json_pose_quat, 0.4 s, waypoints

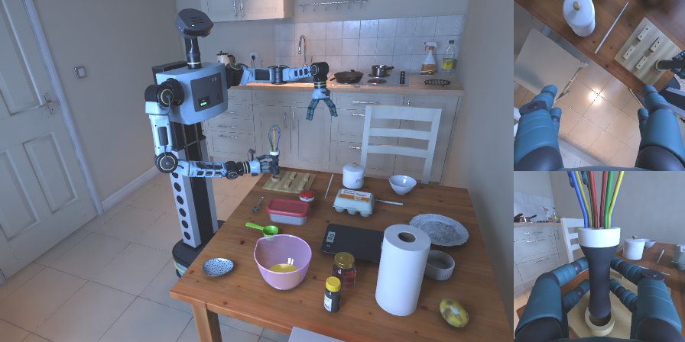R 392 120 103, 61 79 0, 79 -61 0, 21, tips 19 -19 130, 19 19 130, -19 19 130, -19 -19 130. L 514 367 283, 14 -12 -98, -64 -77 0, 112, tips 19 66 132, 19 -66 131, -19 -66 131, -19 67 131. Base. Camera 1205 -1061 788, -55 70 -45, 80 59 -7
{"right": {"position": [0.392, 0.120, 0.103], "rotation": [0.310, -0.634, -0.311, -0.637], "gripper": 0.021, "thumb": [0.019, -0.019, 0.130], "index": [0.019, 0.019, 0.130], "middle": [-0.019, 0.019, 0.130], "ring": [-0.019, -0.019, 0.130]}, "left": {"position": [0.514, 0.367, 0.283], "rotation": [0.031, 0.936, -0.341, 0.086], "gripper": 0.112, "thumb": [0.019, 0.066, 0.132], "index": [0.019, -0.066, 0.131], "middle": [-0.019, -0.066, 0.131], "ring": [-0.019, 0.067, 0.131]}, "base": [0.000, 0.000, 0.000]}

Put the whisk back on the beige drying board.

{"right": {"position": [0.394, 0.120, 0.087], "rotation": [0.310, -0.636, -0.311, -0.634], "gripper": 0.006, "thumb": [0.018, 0.010, 0.114], "index": [0.020, -0.024, 0.099], "middle": [-0.018, -0.025, 0.097], "ring": [-0.018, 0.024, 0.099]}, "left": {"index": [0.019, -0.067, 0.131], "middle": [-0.019, -0.066, 0.132]}}
